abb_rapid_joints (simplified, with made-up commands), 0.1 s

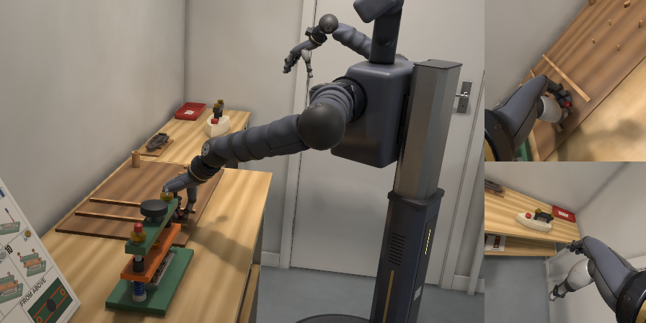R joints 90 66 -62 107 -105 88 -142, 539 -325 279, 0 0 -100, 100 1 0, 96, tips 15 -12 123, 21 106 124, 4 106 125, -13 107 122, -28 104 102. L joints 78 121 -105 125 58 -33 36, 307 525 25, 0 -1 -100, -96 -27 1, 8, tips 15 -35 125, 24 -59 126, 6 -58 126, -10 -40 63, -21 -39 57. Torso joints 673. Base. Camera -587 1397 621, 59 -74 -33, -77 -64 6
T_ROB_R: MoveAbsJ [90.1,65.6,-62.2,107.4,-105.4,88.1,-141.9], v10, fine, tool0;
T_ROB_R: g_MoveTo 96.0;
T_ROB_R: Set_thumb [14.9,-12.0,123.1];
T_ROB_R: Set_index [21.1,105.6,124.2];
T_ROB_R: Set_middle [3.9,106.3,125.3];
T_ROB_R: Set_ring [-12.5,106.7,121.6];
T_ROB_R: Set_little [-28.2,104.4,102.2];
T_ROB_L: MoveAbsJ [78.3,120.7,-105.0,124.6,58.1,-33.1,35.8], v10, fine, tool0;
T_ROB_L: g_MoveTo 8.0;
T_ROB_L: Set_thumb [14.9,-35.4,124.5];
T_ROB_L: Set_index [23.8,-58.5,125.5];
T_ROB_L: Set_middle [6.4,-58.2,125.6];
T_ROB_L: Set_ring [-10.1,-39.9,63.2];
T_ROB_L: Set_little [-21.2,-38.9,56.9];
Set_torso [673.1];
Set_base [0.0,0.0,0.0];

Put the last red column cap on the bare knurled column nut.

T_ROB_L: MoveAbsJ [78.1,120.9,-104.3,124.8,58.8,-33.4,35.4], v30, fine, tool0;
T_ROB_L: g_MoveTo 0.0;
T_ROB_L: Set_thumb [15.5,-43.0,122.2];
T_ROB_L: Set_index [22.8,-54.7,124.5];
T_ROB_L: Set_middle [6.3,-54.2,124.1];
T_ROB_L: Set_ring [-10.1,-40.2,61.1];
T_ROB_L: Set_little [-20.2,-40.0,55.1];
